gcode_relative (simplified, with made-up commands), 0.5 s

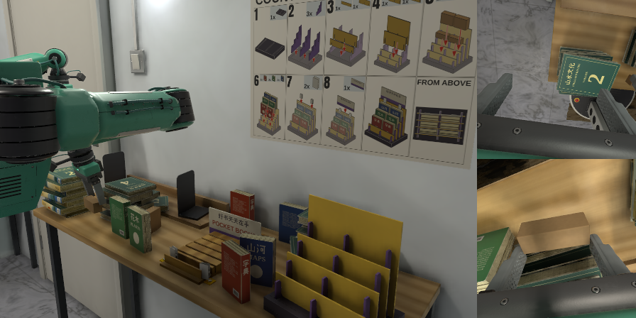R 396 197 873, 22 -2 -98, 10 100 0, 81. L 442 491 1095, 1 0 -100, 0 -100 0, 110. Base. Camera -147 -945 1283, 70 67 -24, 69 -73 -1

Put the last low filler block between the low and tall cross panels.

T1 G91 G1 X0.3 Y-0.6 Z51.2 A0.0 B0.0 C0.0 S75.6
